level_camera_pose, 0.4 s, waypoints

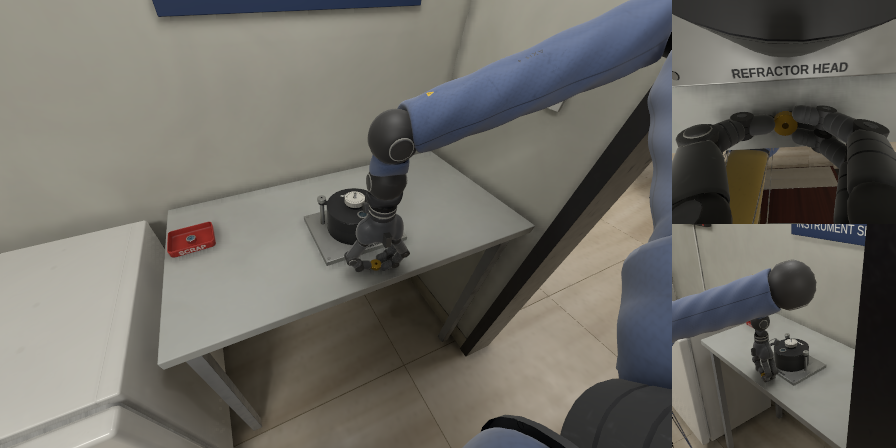R 100 562 446, 1 100 -1, 96 -1 27, 19, tips 0 -22 158, 15 19 160, -15 21 160. Base. Head -13 43. Camera 569, 0 68 73, 100 0 0
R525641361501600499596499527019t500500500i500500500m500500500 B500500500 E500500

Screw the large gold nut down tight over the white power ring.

R525627362501600500590500544005t500505498i500495498m500494498
